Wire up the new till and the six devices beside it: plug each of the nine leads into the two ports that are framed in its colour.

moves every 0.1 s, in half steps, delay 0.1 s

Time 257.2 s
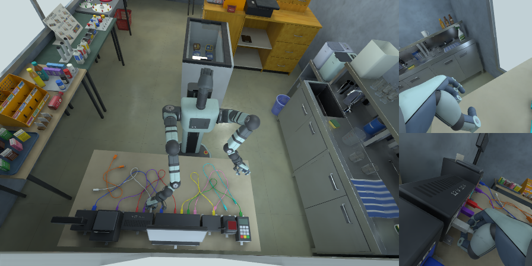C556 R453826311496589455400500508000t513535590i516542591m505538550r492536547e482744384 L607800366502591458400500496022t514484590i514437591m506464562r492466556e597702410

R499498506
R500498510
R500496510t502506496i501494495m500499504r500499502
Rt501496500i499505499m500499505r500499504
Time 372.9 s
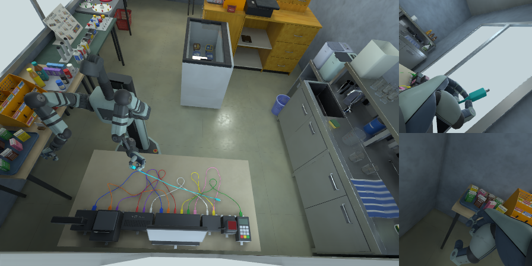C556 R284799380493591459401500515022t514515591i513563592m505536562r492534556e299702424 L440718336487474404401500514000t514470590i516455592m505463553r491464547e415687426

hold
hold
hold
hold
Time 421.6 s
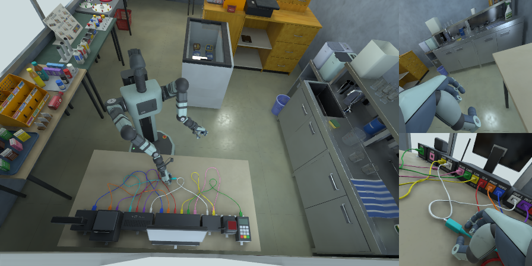C556 R481833365544590503508500400012t515522590i514557591m505536562r492533556e415738403 L536799441520591463412500452022t514484590i514437591m505464562r492466555e490696471

hold
hold
R498506502
R498504502t499502501i500499501
Rt499505501i500496501
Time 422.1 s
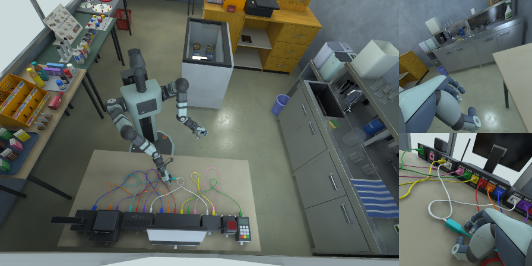C556 R481833365544590503508500400012t515522590i515556591m505536562r492533556e415737403 L536800441520591463412500452022t514484590i514437591m505464562r492466555e490696471

hold
Rt500504500i501495500
Ri501495500
R498504502i500495500
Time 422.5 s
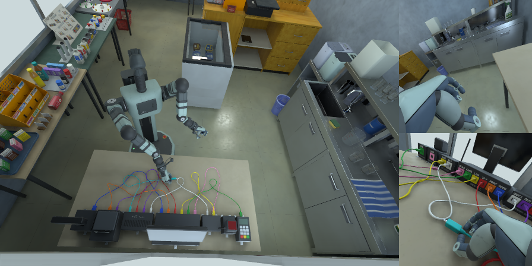C556 R481833365544590503508500400005t515526590i515551591m505536562r492533556e415737403 L537800441520591463412500452022t514484590i514437591m505464562r492466555e490696471

Rt499502500i500495500
Rt499502500i500495500
Rt499503500i500496500
Rt499504500i500496500
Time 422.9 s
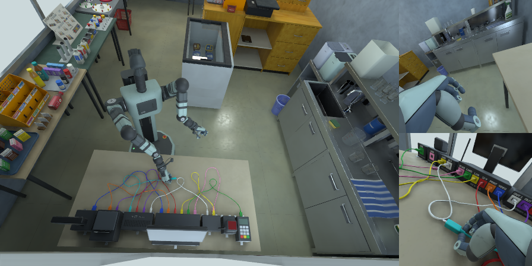C556 R481833365544590503508500400000t515528590i516545592m505536562r492533556e415737403 L537800441520591463412500452022t514484590i514437591m505464562r492466555e490696471

Rt499501499i500499499
Rt500505498i501495497m500500499r500501498
Rt501509496i502491495m500500497r500500497
Rt501510496i502490495
R496500503i502491495m500500497r500500498
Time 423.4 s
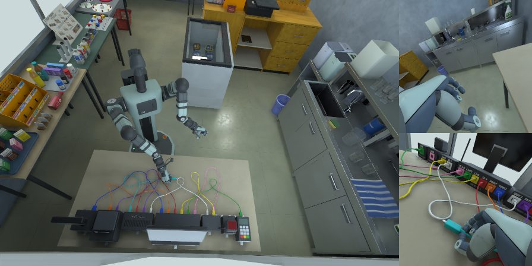C556 R481833365544590503508500400000t515530590i516544591m506536560r492534553e415737403 L537800441520591463412500452022t514484590i514437591m505464562r492466555e490696471

R496494503m500500497r500500498
R498486502i502491495r500500498
R500470502t500507497i501493497m500500497r500500498
R498460502t500504498i501496498r500500498
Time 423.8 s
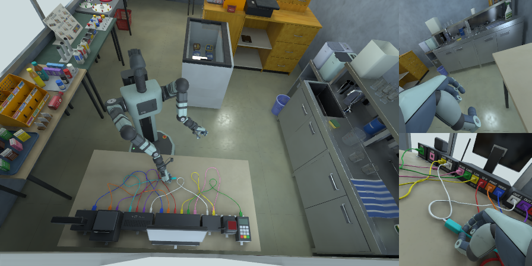C556 R481832366544590504508500400000t515530590i516544591m506537557r492534551e415736403 L537800441520591463412500452022t514484590i514437591m505464562r492466555e490696471

R498466502i501495498m500500497r500500498
R498478502t500505498r500501498
R498488500m500501498
hold
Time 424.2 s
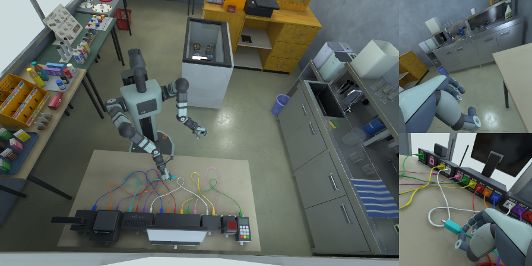C556 R481825366544590503508500400000t515529591i516544592m506537554r492534549e413731404 L537800441520591463412500452022t514484590i514437591m505464562r492466555e490696471

hold
Ri501495497r500501499
hold
R492490502500502500500
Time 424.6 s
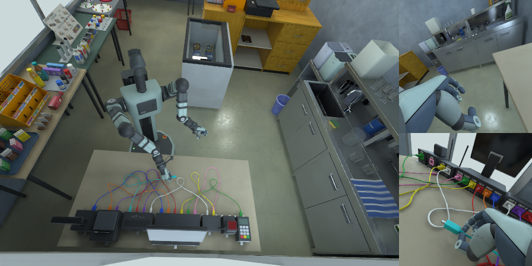C556 R481825366544590504508500400000t515529591i516544592m506538553r492535548e413731404 L537800441520591463412500452022t514484590i514437591m505464562r492466555e490696471

R482478500500506500500
R468460494500512500500
R456446493500516498500
R445438491500524498500
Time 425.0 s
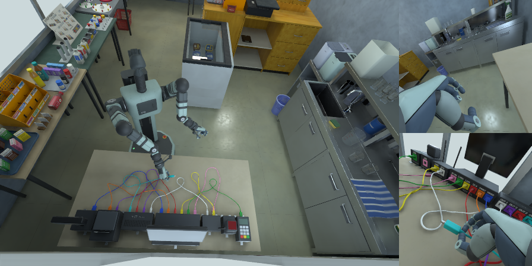C556 R474817364544590500500500400000t515529591i516544592m506538553r492536547e409724404 L537800441520591463412500452022t514484590i514437591m505464562r492466555e490696471

R439436492500530500500
R441450492500538500500
R445468493500546498500
R452484494500554498500t501507497i501494496
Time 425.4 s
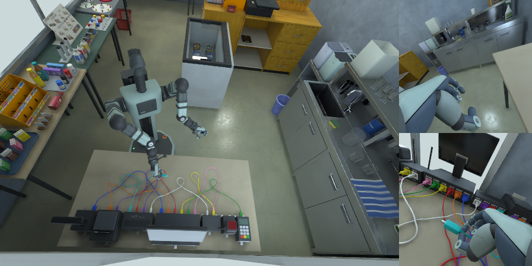C556 R462806362544589487471500404000t515529591i516544592m506538553r492536547e405715407 L536799441520591463412500452022t514484590i514437591m505464562r492466555e490696471

R454494493500558500500t501508497i501493496
R456500495498560500500t501509496i501492495
R454500495498562498500t500507497i501493496r500501499
R452500496498562498500t500508496i501492495
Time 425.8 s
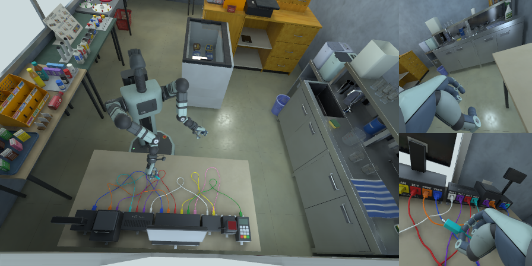C556 R451806359534588468432500427000t515530591i517544592m506538553r492536547e412718409 L537800441520591463412500452022t514484590i514437591m505464562r492466555e490696471

R450500494498560498500t501505498i500495497e535518513
R443500491498552498500t501505498e530506518
R432500488498542500500r500500501e510500508
R419502484500532500500e491494498
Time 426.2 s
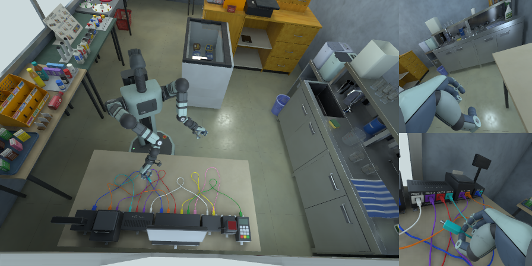C556 R438806357520587456409500459000t515530591i517544592m506538553r492537547e417719412 L537800441520591463412500452022t514484590i514437591m505464562r492466555e490696471

R408504480500524500500e473488487
R400504480500518500500
R398504480500514500500
R398504480498514500500
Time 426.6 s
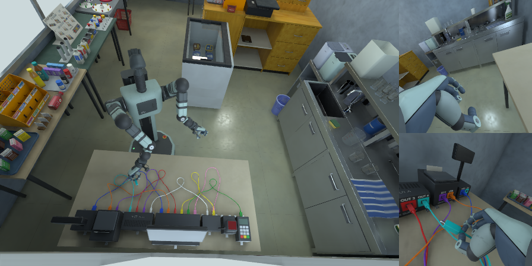C556 R417807351513587453403500474000t515530591i517544592m506538553r492537547e407716408 L537800441520591463412500452022t514484590i514437591m505464562r492466555e490696471

R400504480498514500500
R400502480500514500500
R398502480500516500500
R398502480498516500500
